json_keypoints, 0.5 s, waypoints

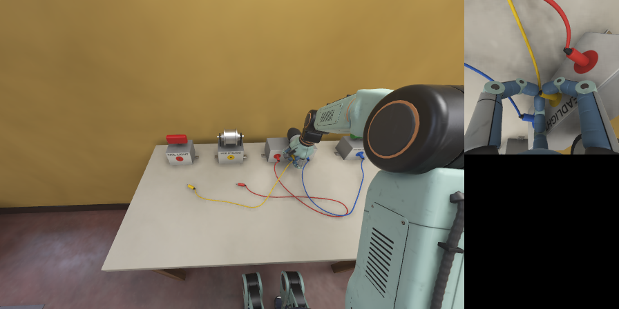R 530 -97 39, 19 1 -98, 98 0 19, 9, tips 0 -14 131, 11 3 132, -12 3 132. Base. Head -2 46. Camera 64 207 582, 69 -3 -72, -4 -100 0
{"arm": {"points": [508.1, -98.1, 156.8, 516.1, -97.4, 36.1, 544.8, -97.4, 41.6], "thumb": [0.0, -13.6, 130.6], "index": [11.3, 3.3, 131.8], "middle": [-12.1, 2.9, 131.7]}, "base": [0.0, 0.0, 0.000], "head": [-0.041, 0.811]}

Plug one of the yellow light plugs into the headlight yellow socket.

{"arm": {"points": [511.8, -98.2, 156.1, 524.3, -97.6, 36.3, 544.0, -97.6, 40.0], "thumb": [0.0, -3.9, 124.7], "index": [-2.2, -0.8, 121.4], "middle": [2.3, -0.9, 121.3]}, "base": [-0.2, 0.0, 0.000], "head": [-0.041, 0.809]}
